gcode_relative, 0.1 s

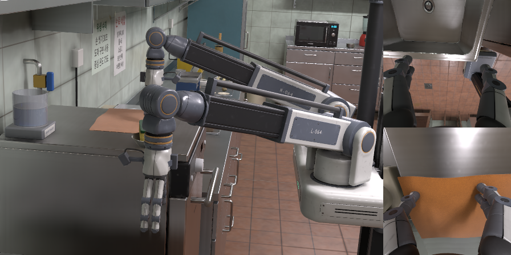R 622 -42 1186, 0 1 -100, -3 100 1, 110, tips 0 -63 146, 12 64 146, -12 64 147. L 491 625 1128, 0 0 -100, 0 -100 0, 126, tips 0 75 145, 12 -74 147, -12 -74 147. Camera 293 1806 1632, 11 -96 -25, -99 -12 4

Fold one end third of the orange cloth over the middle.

T1 G91 G1 X0.4 Y0.1 Z4.0 A0.0 B0.0 C0.0 S104.9
T1 M100 (thumb) 0.0 3.5 -0.7
T1 M100 (index) 0.0 -4.5 -0.3
T1 M100 (middle) 0.0 -4.3 -0.1
